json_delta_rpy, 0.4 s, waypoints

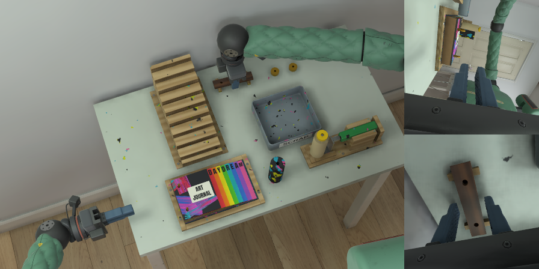R 853 64 27, 0 0 -100, -100 4 0, 40. L 531 460 84, 3 -100 0, 0 0 100, 12. Base. Camera -30 371 1708, 40 -9 -91, -30 -95 -4

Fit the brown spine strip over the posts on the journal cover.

{"right": {"position": {"x": -0.2, "y": -0.1, "z": -3.2}, "rotation": {"roll": 0.1, "pitch": -0.1, "yaw": -0.5}, "grip": 0.00}, "left": {"position": {"x": -0.2, "y": 0.1, "z": 0.1}, "rotation": {"roll": 0.0, "pitch": -0.1, "yaw": 0.0}}, "base": {"forward": 0.1, "left": 0.5, "turn_left": 0.0}}
